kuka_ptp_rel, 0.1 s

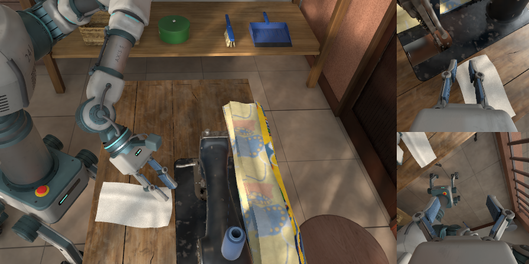R joints 164 55 -101 99 -55 115 -130, 446 -302 1017, 0 0 -100, 0 -100 0, 96. L joints 145 3 -119 102 69 -62 105, 618 -63 791, 71 -5 -71, -7 -100 0, 26. Torso joints 96. Camera 813 -374 1401, -24 61 -75, 91 41 4

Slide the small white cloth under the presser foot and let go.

R: PTP_REL {A1 0.33, A2 -0.11, A3 0.16, A4 -0.25, A5 0.12, A6 0.27, A7 0.01}
L: PTP_REL {A1 0.72, A2 -0.34, A3 -0.68, A4 0.26, A5 0.11, A6 0.59, A7 0.66}
SET_torso({t1 -2.1})
